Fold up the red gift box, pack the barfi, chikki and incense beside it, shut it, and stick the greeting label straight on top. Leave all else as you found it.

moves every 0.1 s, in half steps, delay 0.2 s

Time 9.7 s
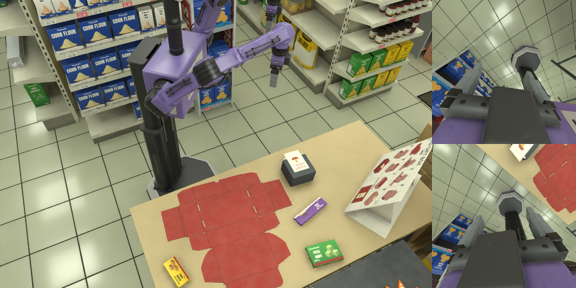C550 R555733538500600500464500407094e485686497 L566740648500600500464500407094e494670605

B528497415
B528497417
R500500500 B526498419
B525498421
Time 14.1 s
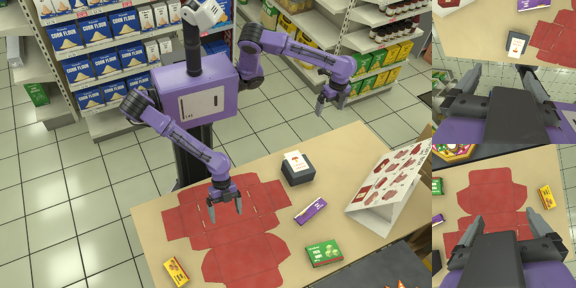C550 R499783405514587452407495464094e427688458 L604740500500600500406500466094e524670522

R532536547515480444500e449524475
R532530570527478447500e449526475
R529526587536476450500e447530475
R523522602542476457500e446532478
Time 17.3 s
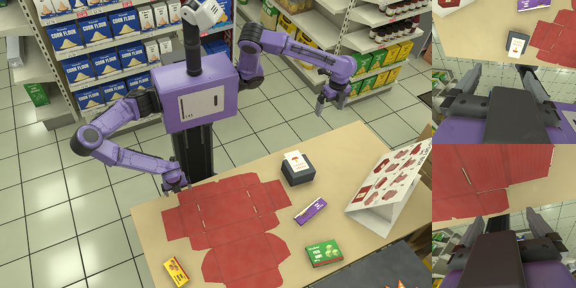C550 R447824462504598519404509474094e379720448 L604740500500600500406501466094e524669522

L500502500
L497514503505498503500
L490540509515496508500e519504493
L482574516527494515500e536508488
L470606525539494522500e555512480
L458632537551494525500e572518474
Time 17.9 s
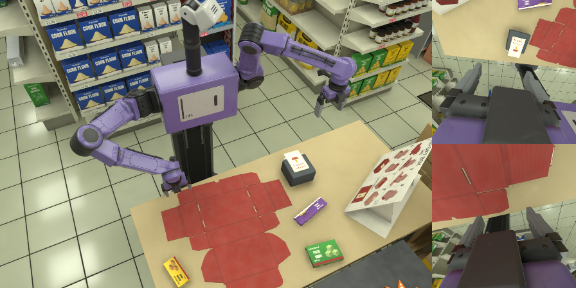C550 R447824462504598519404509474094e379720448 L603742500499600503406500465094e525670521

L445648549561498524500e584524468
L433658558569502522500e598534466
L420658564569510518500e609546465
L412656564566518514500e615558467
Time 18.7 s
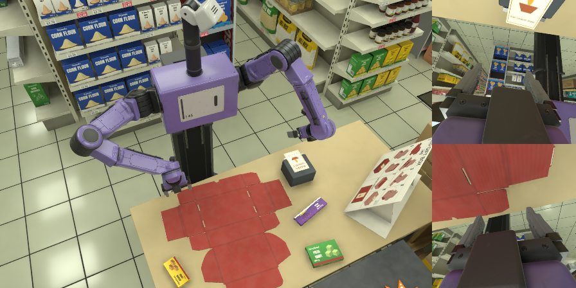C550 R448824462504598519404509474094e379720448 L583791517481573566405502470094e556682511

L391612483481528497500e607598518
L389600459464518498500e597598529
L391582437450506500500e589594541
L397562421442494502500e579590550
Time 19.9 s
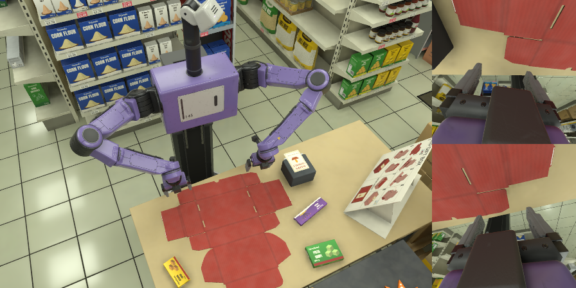C550 R448824462504598519404509474094e379720448 L538825493489597523403495475094e595723525

hold
hold
hold
R500506500498500501460 L502504499498500499460
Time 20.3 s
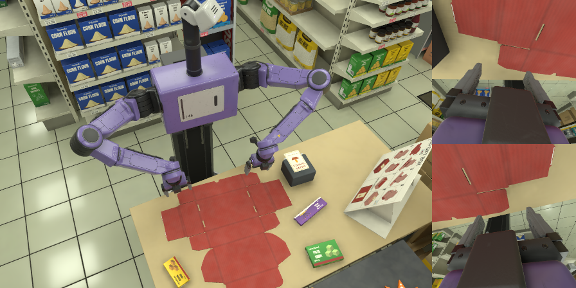C550 R448824462504598519404509474094e379720448 L537824488487598514405491470094e597725528

R500528500487500497460 L502528499488500495460
R502554499476500494460e515522485 L501554498477502492460
R502564501473500493486e516532483 L499564498473502493479
R504560501477500492500e517540485 L498560499477502494500
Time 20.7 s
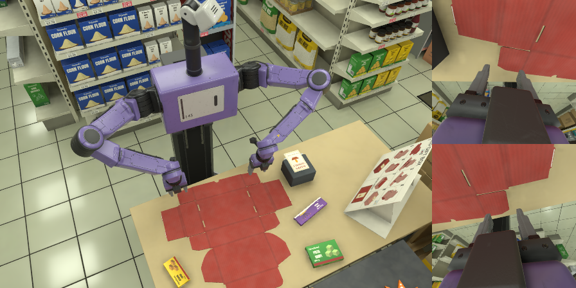C550 R447827462504599515404508473054e379720448 L537827488488599510405492470054e597726528

R505546503484500496500e513532486 L496546499484500496500
R503534503e516526489 L496536499
R502524501498500499500 L498524501
R502516499 L500516500
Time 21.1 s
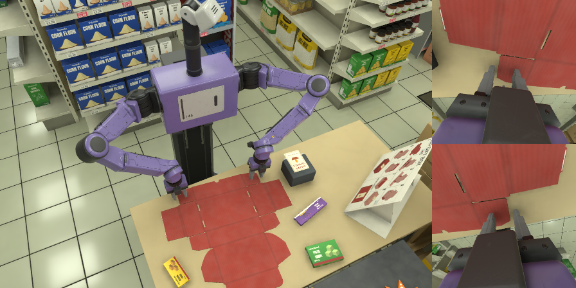C550 R448837462507600503404508472040e383726445 L536837488492600498404492472040e597731526

hold
R500516500 L500516500
hold
hold
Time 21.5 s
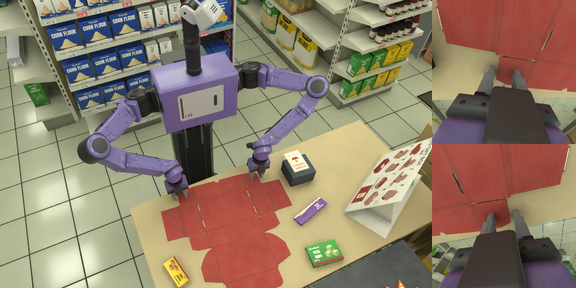C550 R448838462507600502404507472040e384727444 L536838488493600497404493472040e596732525

hold
R507508502 L494508502
R512504507 L488504503
R519502507 L484502502
R522500510 L480500502
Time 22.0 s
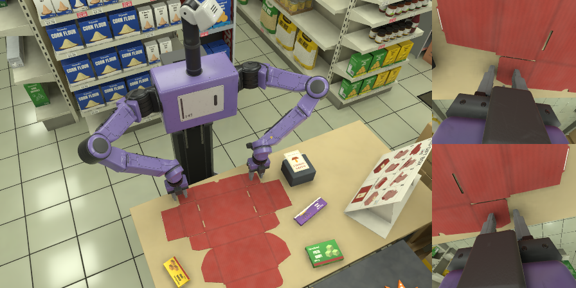C550 R448838462506600501404506472040e385727444 L536838488494600498404493472041e596732525

R519490507 L482490501
R512480505 L485480500
R516464504 L480462495
R523452506 L473452493
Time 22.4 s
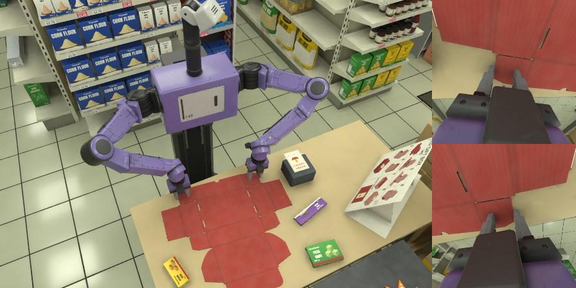C550 R451837464506600502404507472043e387726443 L535837488494600498404493472043e596731524

R534446509 L464446491499500504507e497478497
R545446512501500496506 L455446488
R558450515502500491500 L441450483497500511500
R570456520504500484500e515490496 L430458480496500516500
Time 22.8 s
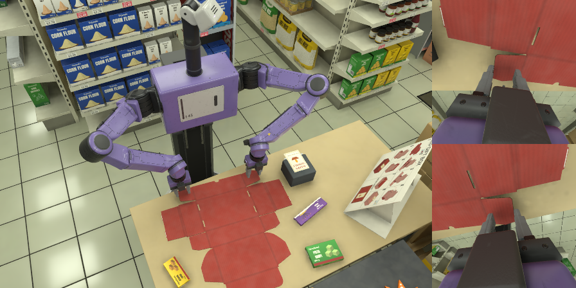C550 R452830464505600502404506472044e388722444 L533830488495600498404495472044e595727523

R581470523507500475500 L419472477494500524500
R588488525510498468500 L412490475492502531500
R588510525511498464500 L412512475489502536500e498540484
R583532522512498463510 L419532477490502538500e501558487
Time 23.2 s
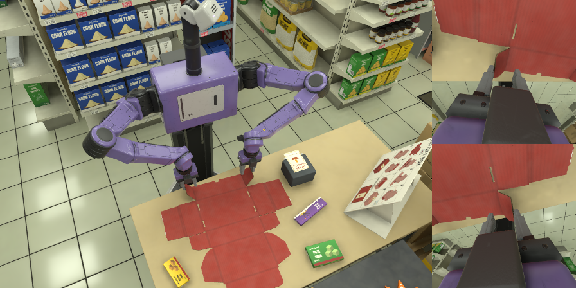C550 R461820467509600502404509472042e392717443 L523820485491600497405491471043e592723519

R569556516511500464500 L434558481492500538500e507572494
R549576511510500468500 L453576486493500533500
R494484493499500504495 L511480495500500494500
L525448501
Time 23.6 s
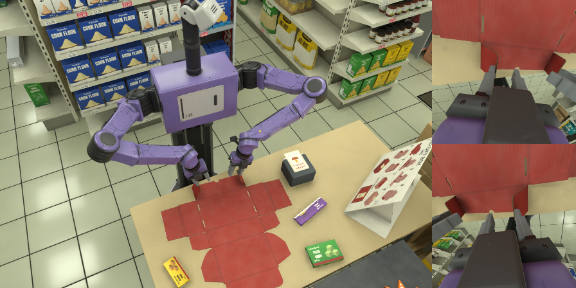C550 R475821471527596508408528473051e395723441 L509822481472596492408471473041e591729516

hold
hold
hold
hold
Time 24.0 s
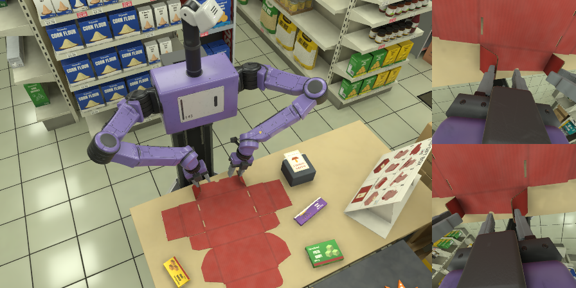C550 R475819470526596508408527473046e395720442 L510820481475596492407473473041e591726516

hold
hold
hold
hold
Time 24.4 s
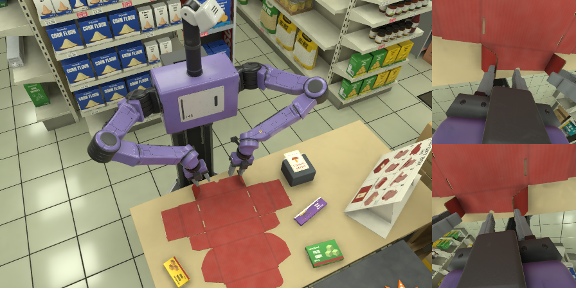C550 R475819470525596508408527472045e395719442 L511820480475597492407474473041e591726516

hold
R511514501502500491495e489526497 L486510496498500509500
R522524504503500482500 L474518495497500518500
R528536504506500477500 L467528493496500524500
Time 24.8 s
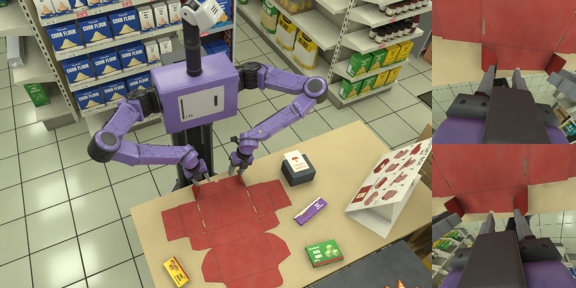C550 R475819471525596508408527472045e395720442 L511820481475596492407474473041e591727516

R528540504506500477500 L471536492494500524500
R522544504505500482500 L479544493495500518500
R514546504 L489548497497500511500
R502548501502500493500 L496548501e500540500
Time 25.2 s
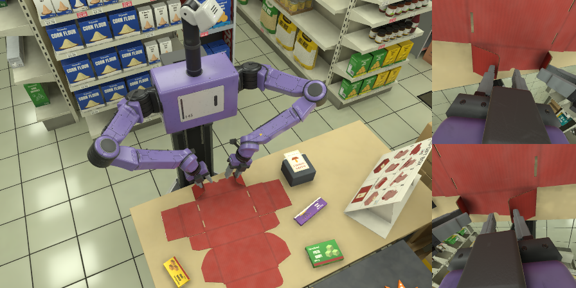C550 R479825471537592511412538473040e393729441 L505825479463592490411461474041e592733516

R496544499 L502544501e498538501
R496532499 L502532501e501526502
Le500512500
hold
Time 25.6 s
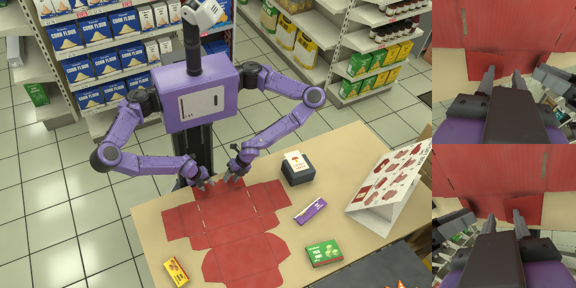C550 R480832472540591512413542474040e393734440 L505831479460591489413458474040e592738516

hold
hold
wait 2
R498502501499502502500 L502502501499500498500
R491486498490502509500 L509486504494500487500
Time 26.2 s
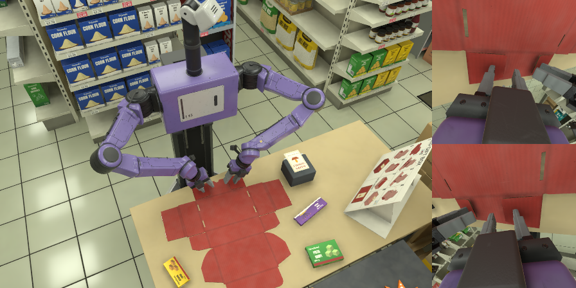C550 R480833472541591512413542474040e393736440 L505833479460591489413458475040e592739516

R480468495478502519500 L519468507490498474500
R464460489469502523500 L535460513488496464500
R449468487464504527500 L551468517486496458500
R435490483464506529500 L564490519486494456500
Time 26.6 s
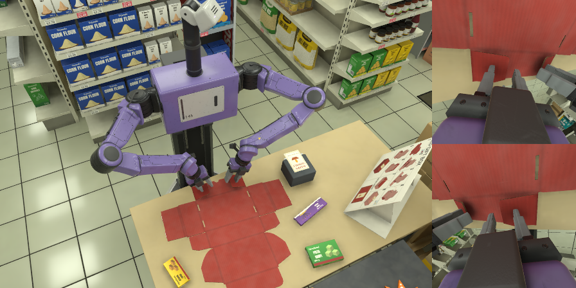C550 R478830471535594505411535472040e394734440 L507830480468594486409466475041e592738516

R432510480464506529500 L569510518486494456500
R443530475464508529500 L563530509484492457500
R459542474466508526500 L550542500485492461500
R478534481474506518500 L530534496488494472500
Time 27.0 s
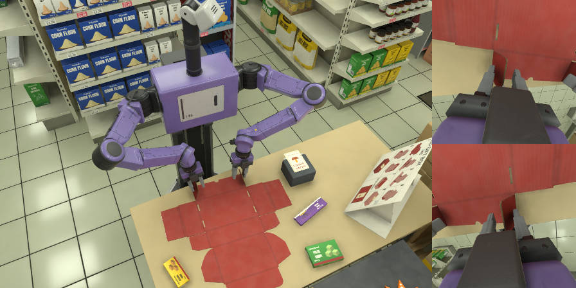C550 R467829468519597484406514469040e397729440 L517829483493597477404487474041e592733515

hold
R497504497
R498500501499500502488 L501500502499500498488
R500500500501500502500
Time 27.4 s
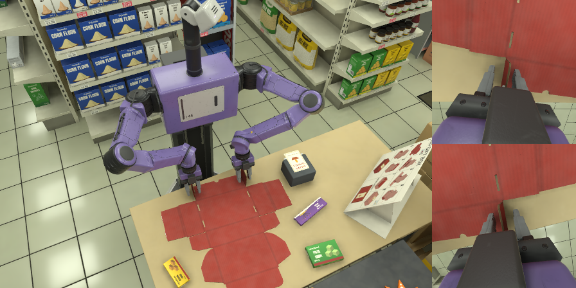C550 R464834465509595471404500471040e406732438 L522834482508595471404499472041e588736510

hold
hold
hold
R500500500500500500472 L498500501500500500472
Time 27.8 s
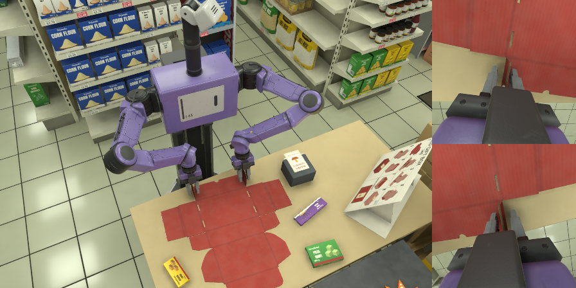C550 R464834465508595471404500471028e407732438 L522834483509595471404500472029e588736509

hold
R498500501 L500500500
Re492508500
hold
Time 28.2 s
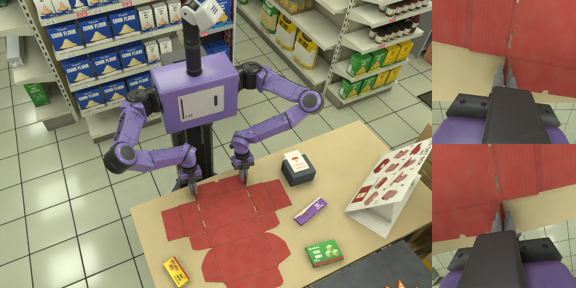C550 R464834465509595471404500471007e407732438 L522834483508595471404500472007e588736509

hold
hold
R499496496514500504500 L502496499518500503500
R498492494530500510500 L503494497531500508500
